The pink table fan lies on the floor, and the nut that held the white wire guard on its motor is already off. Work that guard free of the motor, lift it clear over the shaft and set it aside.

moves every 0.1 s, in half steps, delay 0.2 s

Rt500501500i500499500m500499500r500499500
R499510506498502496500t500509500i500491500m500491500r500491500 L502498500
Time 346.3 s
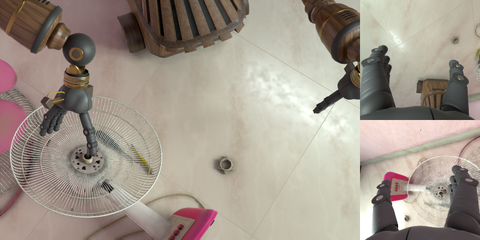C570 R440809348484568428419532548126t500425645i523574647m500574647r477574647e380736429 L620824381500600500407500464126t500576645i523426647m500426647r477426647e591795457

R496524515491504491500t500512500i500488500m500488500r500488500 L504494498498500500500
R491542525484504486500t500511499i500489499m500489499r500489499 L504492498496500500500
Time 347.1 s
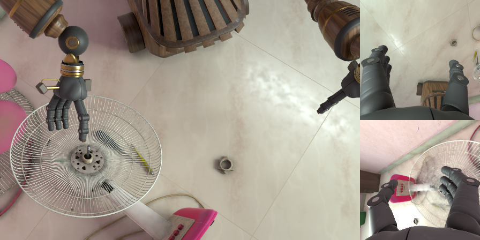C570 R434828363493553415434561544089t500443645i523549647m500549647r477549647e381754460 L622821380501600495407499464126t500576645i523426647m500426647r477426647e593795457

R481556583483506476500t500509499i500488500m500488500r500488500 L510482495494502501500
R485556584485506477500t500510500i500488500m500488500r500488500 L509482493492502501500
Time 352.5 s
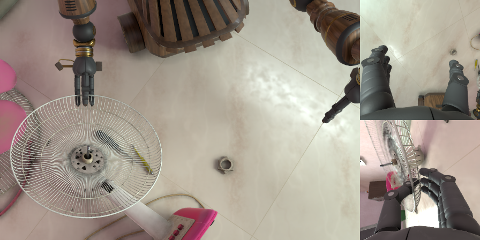C570 R431901410503531405479593530000t500490644i523508647m500507647r477507646e423805501 L627831376503598482406496466126t500576645i523426647m500426647r477426647e599814458

R500492504490498499500
R500490504490500499500
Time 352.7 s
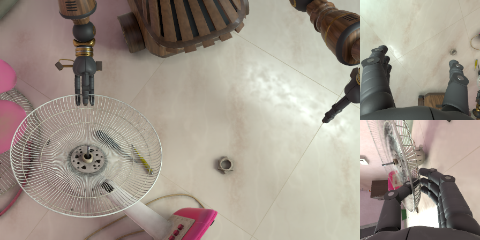C570 R431900410503529404479594528000t500490644i523507647m500507646r477507646e424805501 L627831376503598482406496466126t500576645i523426647m500426647r477426647e599814458

R502488504490500499500
hold
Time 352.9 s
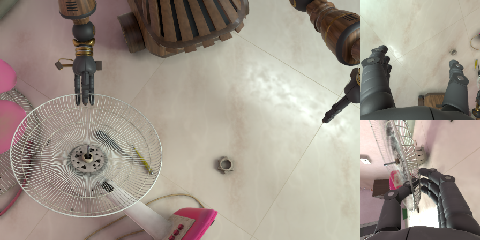C570 R431899410503527404479594526000t500490644i523507647m500507647r477507646e424806501 L627831376503598482406496466126t500576645i523426647m500426647r477426647e599814458

hold
hold
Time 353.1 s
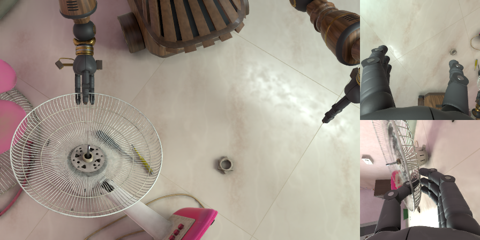C570 R432899410503526404479595525000t500490644i523507647m500507647r477507646e424805502 L627831376503598482406496466126t500576645i523426647m500426647r477426647e599814458

R501484506
R503470512
R506458515
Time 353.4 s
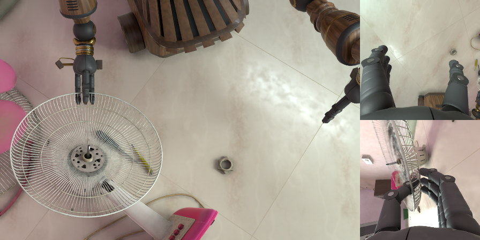C570 R432898410503526404479595525000t500490644i523507647m500507647r477507646e424805503 L627831376503598482406496466126t500576645i523426647m500426647r477426647e599814458

R508448517
R508438521
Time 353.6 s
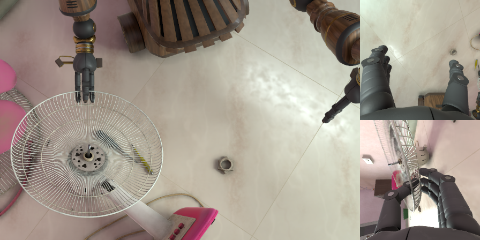C570 R432895412503527404479594526000t500490644i523507647m500507647r477508646e422801506 L627831376503598482406496466126t500576645i523426647m500426647r477426647e599814458

R511434523
R508442519
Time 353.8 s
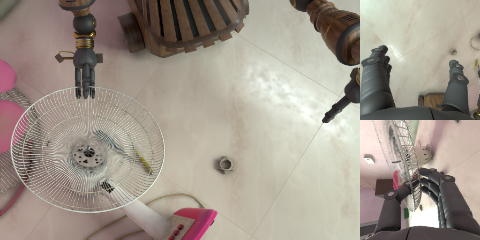C570 R433889414503527404479594526000t500490644i523507647m500507647r477508646e420796510 L627831376503598482406496466126t500576645i523426647m500426647r477426647e599814458

R506454515
R505472508
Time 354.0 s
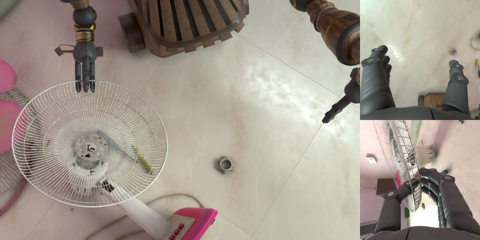C570 R434882417504527404479594526000t500490644i523507646m500507647r477508646e418791514 L627831376503598482406496466126t500576645i523426647m500426647r477426647e599814458

hold
hold
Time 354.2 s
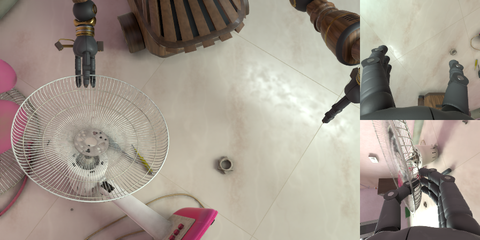C570 R435878418504527404479594525000t500490644i523507646m500507647r477508646e417788515 L627831376503598482406496466126t500576645i523426647m500426647r477426647e599814458

hold
hold
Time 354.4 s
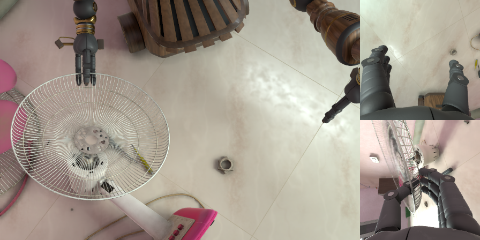C570 R435878418504527404479594525000t500490644i523507646m500507647r477508646e417789515 L627831376503598482406496466126t500576645i523426647m500426647r477426647e599814458

hold
hold
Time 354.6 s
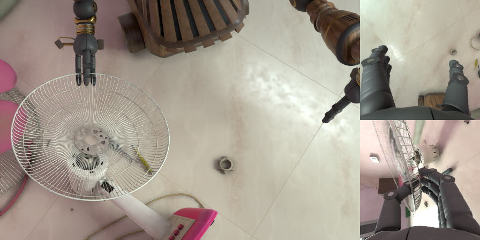C570 R435878418504526404479594525000t500490644i523507646m500507647r477508646e417789515 L627831376503598482406496466126t500576645i523426647m500426647r477426647e599814458

hold
hold
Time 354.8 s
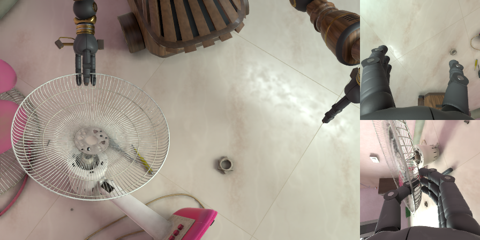C570 R435878418504526404479594525000t500490644i523507646m500507647r477508646e417789515 L627831376503598482406496466126t500576645i523426647m500426647r477426647e599814458

R517484490494496499500
R536470480494492497500
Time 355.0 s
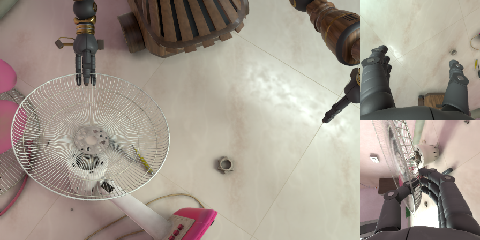C570 R435878418504526404479594525000t500490644i523507646m500507647r477508646e417789515 L627831376503598482406496466126t500576645i523426647m500426647r477426647e599814458

R555460470494486497500
R569452464494484497500
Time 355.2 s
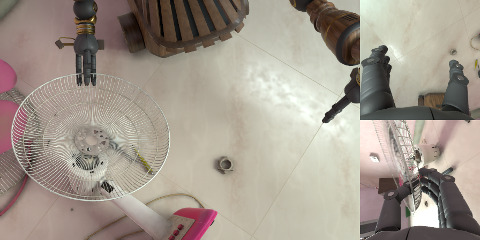C570 R438876417506526404479595525000t500490644i523507647m500507647r477508646e417788516 L627831376503598482406496466126t500576645i523426647m500426647r477426647e599814458

R576446461494482497500
R580442461496480498500
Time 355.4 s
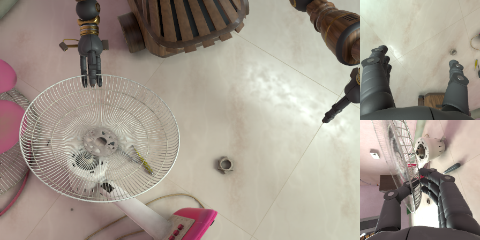C570 R445872413511526404478595523000t500490644i523507647m500507647r477508646e417788516 L627831376503598482406496466126t500576645i523426647m500426647r477426647e599814458

R580446463498478500500
R581452465500476502500
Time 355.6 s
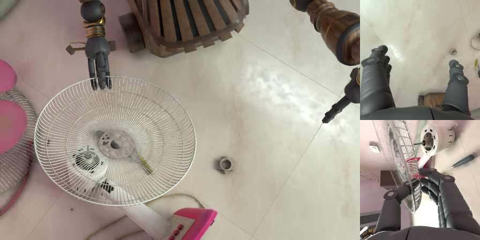C570 R454866409518526405477595522000t500490644i523507647m500507647r477508646e418787517 L627831376503598482406496466126t500576645i523426647m500426647r477426647e599814458

R579460469503474506500
R577464471505474508500
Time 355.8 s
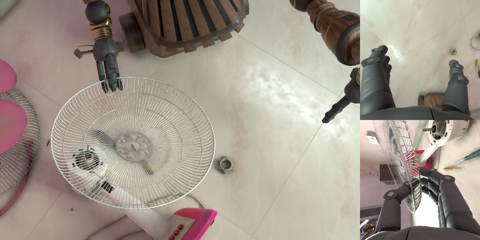C570 R463860405526528407475594522000t500490644i523507647m500507647r477508646e419788517 L627831376503598482406496466126t500576645i523426647m500426647r477426647e599814458

R578470473505472510500
R576472474505470510500
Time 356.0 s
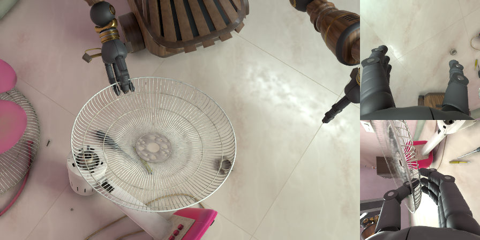C570 R472857402534532411469593522000t500490644i523507647m500507647r477508646e421790517 L627831376503598482406496466126t500576645i523426647m500426647r477426647e599814458

R572474474505468508500
R570476474505466508500
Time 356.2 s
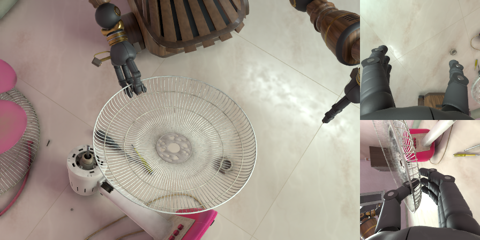C570 R482855400541537417463590521000t500490644i523507647m500507647r477508646e425794516 L627831376503598482406496466126t500576645i523426647m500426647r477426647e599814458

R570478476505464508500
R572484478503464506500
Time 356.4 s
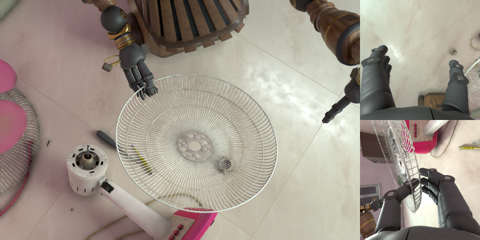C570 R490853399549542423457588520000t500490644i523507647m500507647r477508646e427798513 L627831376503598482406496466126t500576645i523426647m500426647r477426647e599814458

R572492482505464506500
R571498486506464503500
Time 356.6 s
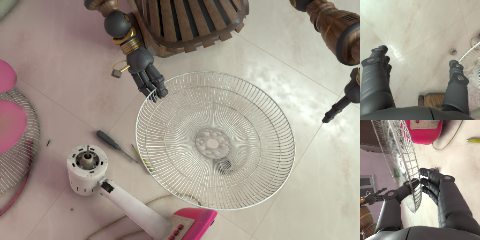C570 R498852396556547432450585517000t500490644i523507647m500507647r477508646e430803509 L627831376503598482406496466126t500576645i523426647m500426647r477426647e599814458

R571506486506464501500
R569512486508464501500
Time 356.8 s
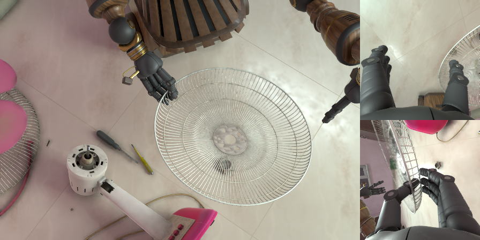C570 R506852395563551441445582513000t500490644i523507647m500507647r477508646e435809504 L627831376503598482406496466126t500576645i523426647m500426647r477426647e599814458

R569518486510464501500
R567524487510464501500
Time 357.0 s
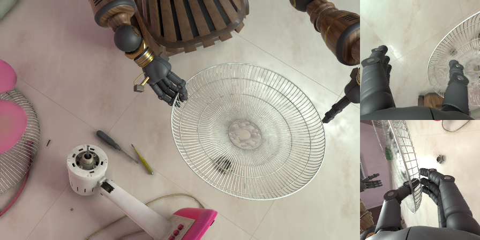C570 R514853393569555452442581508000t500490644i523507647m500507647r477508646e441815498 L627831376503598482406496466126t500576645i523426647m500426647r477426647e599814458

R565528485512464501500
R565534485514466500500
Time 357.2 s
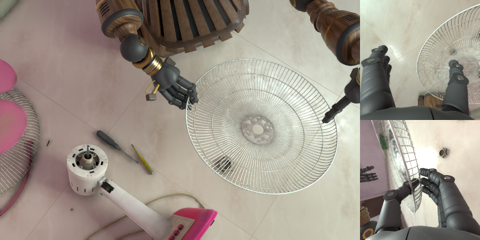C570 R521856392573558464439579504000t500490644i523507647m500507647r477508646e449820491 L627831376503598482406496466126t500576645i523426647m500426647r477426647e599814458

R567542485514466500500
R565552487514466500500
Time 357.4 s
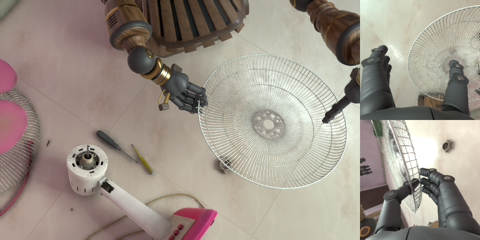C570 R528859391575562477436577500000t500490644i523507647m500507647r477508646e456824482 L627831376503598482406496466126t500576645i523426647m500426647r477426647e599814458

R563564487514468500500
R561574487514472500500
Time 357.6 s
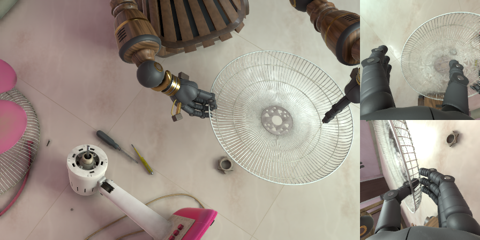C570 R536865389576564490435576496000t500490644i523507647m500507647r477508646e464826473 L627831376503598482406496466126t500576645i523426647m500426647r477426647e599814458

R553582488510476499500
R545584491508482499500
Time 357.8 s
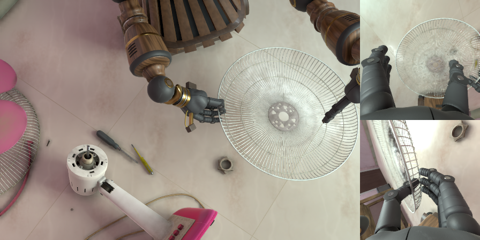C570 R543873388575566503434575492000t500490644i523507647m500507647r477508646e471827464 L627831376503598482406496466126t500576645i523426647m500426647r477426647e599814458

R534576496506488499500
R522564500502492498500
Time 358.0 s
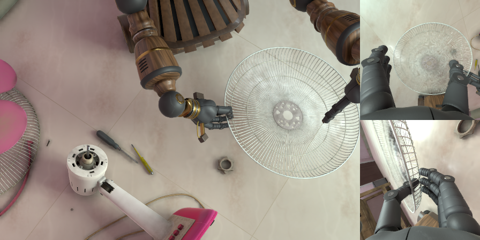C570 R549883387573567512434574489000t500490644i523507647m500507647r477508646e476827457 L627831376503598482406496466126t500576645i523426647m500426647r477426647e599814458

R510548501500496498500
R500536500498498500500
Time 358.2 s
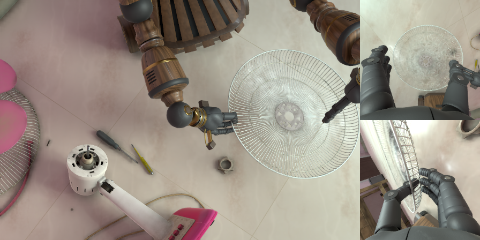C570 R552892387571568516433573488000t500490644i523507647m500507647r477508646e478827452 L627831376503598482406496466126t500576645i523426647m500426647r477426647e599814458

R492534499496500500500
R490536497496502500500
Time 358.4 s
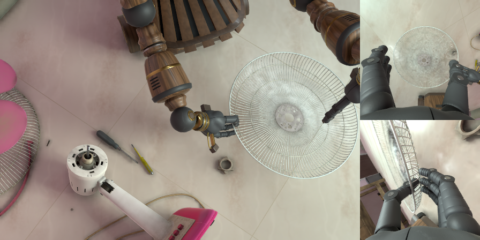C570 R553897387570569517432572486000t500490644i523507647m500507647r477508646e479826450 L627831376503598482406496466126t500576645i523426647m500426647r477426647e599814458

R488548497
R488560497
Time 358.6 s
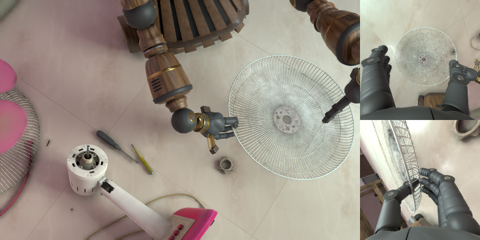C570 R552901387568571515430570485000t500490644i523507647m500507647r477508646e479826449 L627831376503598482406496466126t500576645i523426647m500426647r477426647e599814458

R490560497
R494550497500500498500
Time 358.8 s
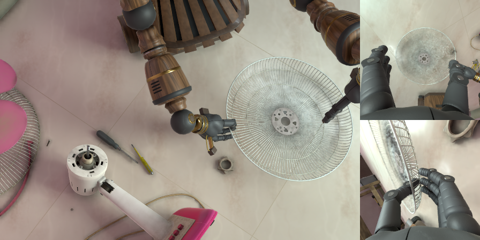C570 R551907387568572515430570485000t500490643i523506646m500507646r477507646e479826446 L627831376503598482406496466126t500576645i523426647m500426647r477426647e599814458

R498538500
R500528502502500500500t500520489i500488494m500488494r500488494
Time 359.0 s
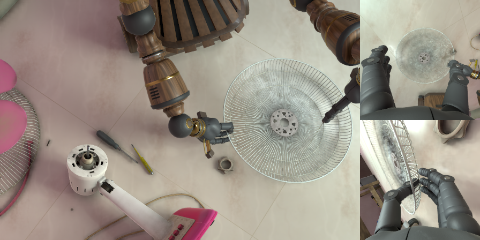C570 R550914386569571515431570485000t500490643i523506646m500506646r477507646e479825441 L627831376503598482406496466126t500576645i523426647m500426647r477426647e599814458

R500516500t500507497i500496498m500496498r500496498
R500506500t500499500i500501500m500501500r500501500
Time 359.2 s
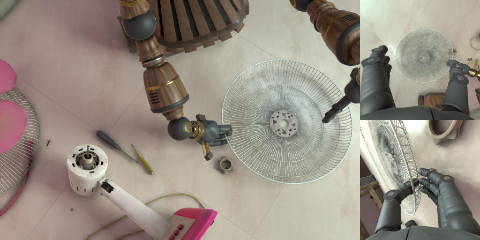C570 R550918386569571516431570485000t500490643i523506646m500506646r477506646e480824438 L627831376503598482406496466126t500576645i523426647m500426647r477426647e599814458

Rt500498500i500502500m500502500r500502500
Rt500497500i500503500m500503500r500503500
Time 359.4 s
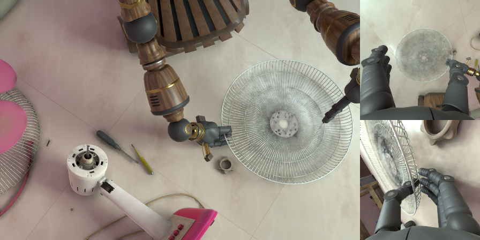C570 R550919386569571516431570485000t500489644i523506647m500507646r477507646e480824436 L627831376503598482406496466126t500576645i523426647m500426647r477426647e599814458

Rt500496500i500504500m500504500r500504500
Rt500489501i500512500m500512500r500511500
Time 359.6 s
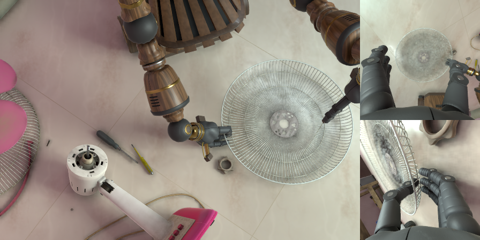C570 R550920386569571516431571485004t500487644i523508647m500509647r477509647e480824437 L627831376503598482406496466126t500576645i523426647m500426647r477426647e599814458

Rt500492501m500510500
Ri500508500
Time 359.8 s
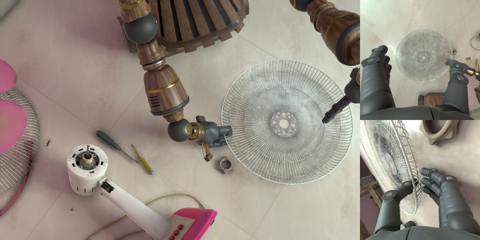C570 R550920386569571516431571485011t500484644i523512647m500512647r477513647e480824437 L627831376503598482406496466126t500576645i523426647m500426647r477426647e599814458

R498498498
R492484497t500490500i500510500m500510500r500510500
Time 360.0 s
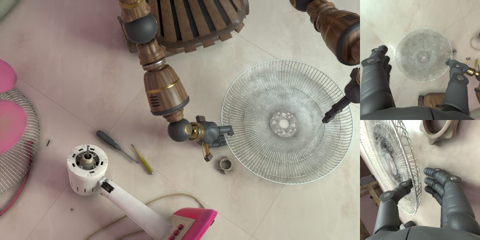C570 R550920386569571516431571485022t500479645i523519647m500519647r477519647e480824437 L627831376503598482406496466126t500576645i523426647m500426647r477426647e599814458

R483466496t500482500i500517500m500518500r500517500
R471450493t500483500i500517500m500517500r500517500
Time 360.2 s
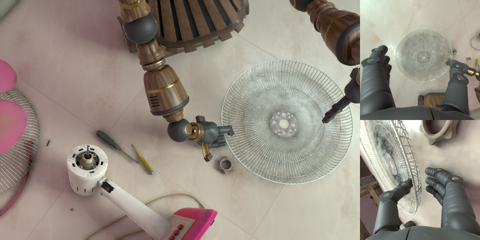C570 R549918386569571516431571485026t500478645i523521647m500521647r477521647e480824438 L627831376503598482406496466126t500576645i523426647m500426647r477426647e599814458

R461438490r500511500
R454436487500500498500
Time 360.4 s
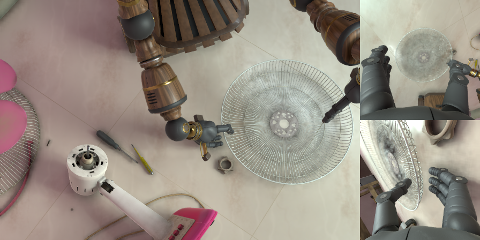C570 R546913385569571516430570485049t500467645i523533647m500533647r477533647e476826442 L627831376503598482406496466126t500576645i523426647m500426647r477426647e599814458

R454440487
R460450488
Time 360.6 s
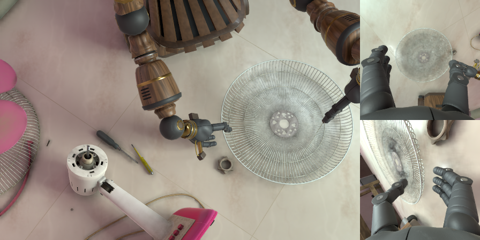C570 R541906384569571515431570485058t500462645i523537647m500537647r477537647e472827446 L627831376503598482406496466126t500576645i523426647m500426647r477426647e599814458

R469464489
R481480494
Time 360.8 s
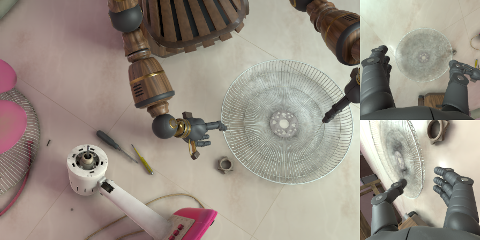C570 R536900383569571515431571485059t500461645i523538647m500538647r477537647e467827448 L627831376503598482406496466126t500576645i523426647m500426647r477426647e599814458

hold
hold
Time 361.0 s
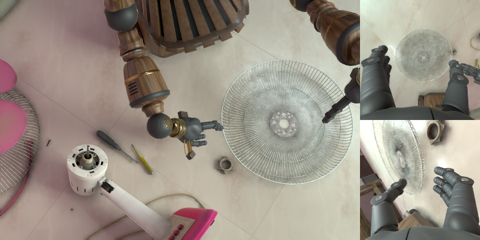C570 R534898382569571516431571485059t500461645i523538647m500538647r477538647e465827448 L627831376503598482406496466126t500576645i523426647m500426647r477426647e599814458

hold
hold
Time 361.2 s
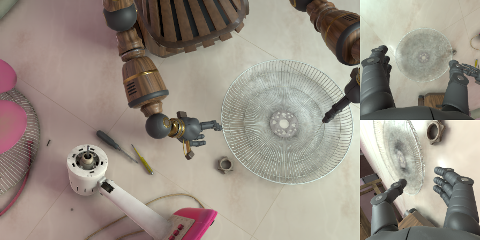C570 R534898382569571516431571485059t500461645i523538647m500538647r477538647e465827448 L627831376503598482406496466126t500576645i523426647m500426647r477426647e599814458

hold
hold
